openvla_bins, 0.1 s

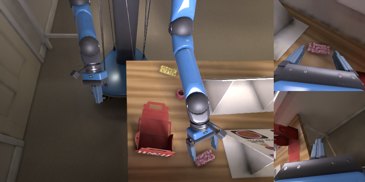R -161 37 725, 10 94 31, -90 -5 44, 0. L 268 241 681, 26 89 37, -91 35 -22, 94. Base. Camera 746, 6 -43 -90

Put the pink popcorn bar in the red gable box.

128 128 128 128 128 128 0 130 133 130 128 128 128 255 128 128 128
